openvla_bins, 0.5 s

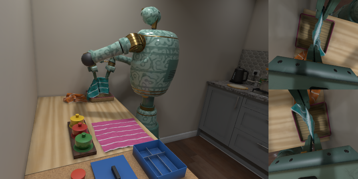R -255 -109 1478, -37 90 22, -46 -39 80, 9. L -345 -100 1429, 9 87 48, 48 39 -79, 2. Base. Camera 537, 10 -95 -28

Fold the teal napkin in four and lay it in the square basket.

138 97 109 120 128 122 11 138 97 109 119 129 124 0 128 128 128
